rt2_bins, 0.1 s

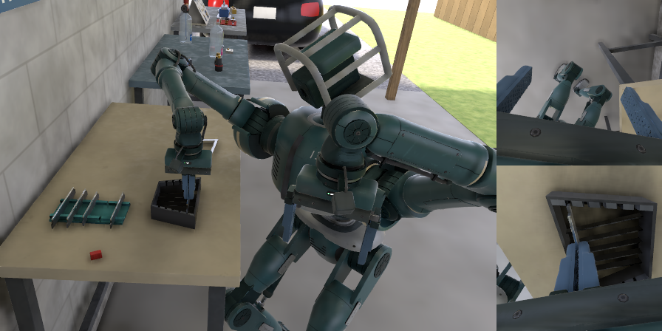R 340 -164 66, -3 -3 -100, 77 -64 -1, 2. L 395 300 241, 0 0 -100, 47 -88 0, 110. Base. Camera 845 588 656, -60 -64 -48, -75 65 7

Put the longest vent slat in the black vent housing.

0 129 129 127 128 128 128 255 128 128 128 128 128 128 0 128 128 128
